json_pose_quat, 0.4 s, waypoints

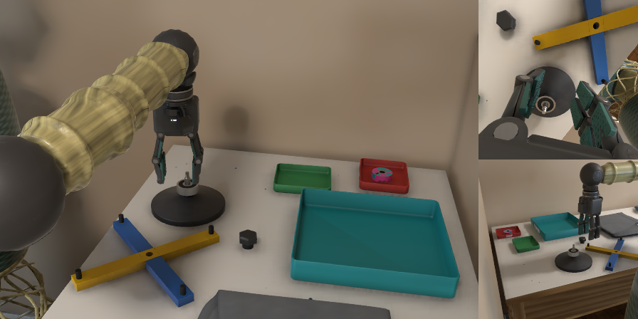R 522 -211 124, 0 1 -100, -98 19 1, 54. Base. Camera 442 -1163 614, 18 88 -44, 98 -20 1
{"arm": {"position": [0.522, -0.211, 0.124], "rotation": [0.002, -0.636, 0.772, 0.006], "gripper": 0.054}, "base": [0.000, 0.000, 0.000]}

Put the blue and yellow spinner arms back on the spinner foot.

{"arm": {"position": [0.490, -0.307, 0.120], "rotation": [-0.001, -0.720, 0.694, 0.004]}, "base": [0.000, 0.000, 0.001]}
